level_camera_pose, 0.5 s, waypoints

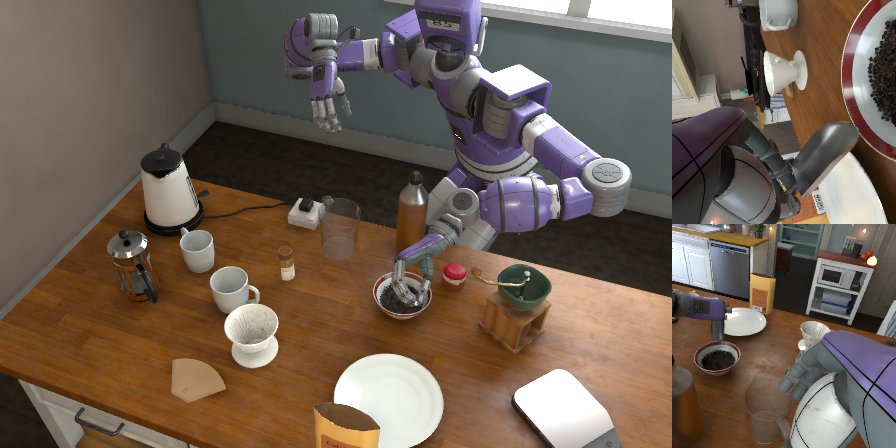R 10 821 1286, 39 91 -16, -37 0 -93, 60, tips 15 9 124, 21 84 126, 4 85 126, -12 84 122. L 156 980 851, -3 54 -84, 100 0 -4, 4, tips 15 -38 124, 21 -57 125, 4 -57 125, -12 -51 121. Camera 1121, 0 67 74, 100 1 0
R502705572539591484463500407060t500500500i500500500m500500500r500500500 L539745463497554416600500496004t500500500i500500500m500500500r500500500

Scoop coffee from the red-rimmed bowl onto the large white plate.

R502705571539591484463500407060r500499500 L539746463498552415600499497000t500490497i499508497m500503499r500499500
